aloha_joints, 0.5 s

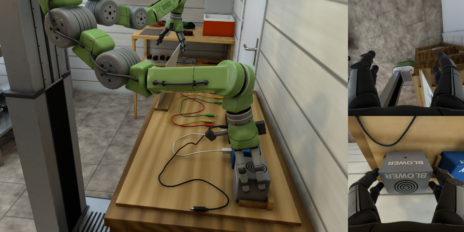R joints 18 20 26 54 154 102 39, 642 -350 81, 29 1 -96, -3 100 0, 109, tips 18 -62 147, 18 62 147, -18 62 147, -18 -62 147. L joints 57 -5 70 44 117 137 -127, 298 612 168, -14 14 -98, 95 -25 -17, 126, tips 18 74 147, 18 -74 147, -18 -74 147, -18 74 147. Torso joints 824. Base. Camera 515 -992 535, -10 89 -44, 99 13 3
[0.990, -0.079, 1.228, 0.768, 2.047, 2.385, -2.217, 1.00, 0.018, 0.074, 0.147, 0.018, -0.074, 0.147, -0.018, -0.074, 0.147, -0.018, 0.074, 0.147, 0.311, 0.350, 0.457, 0.950, 2.689, 1.781, 0.684, 0.86, 0.018, -0.062, 0.147, 0.018, 0.062, 0.147, -0.018, 0.062, 0.147, -0.018, -0.062, 0.147, 0.824, 0.000, 0.000, 0.000]

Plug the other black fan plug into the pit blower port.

[0.990, -0.079, 1.228, 0.768, 2.047, 2.385, -2.217, 1.00, 0.018, 0.074, 0.147, 0.018, -0.074, 0.147, -0.018, -0.074, 0.147, -0.018, 0.074, 0.147, 0.352, 0.101, 0.651, 1.171, 2.581, 2.019, 0.543, 0.86, 0.018, -0.062, 0.147, 0.018, 0.062, 0.147, -0.018, 0.062, 0.147, -0.018, -0.063, 0.147, 0.824, 0.000, 0.000, 0.000]
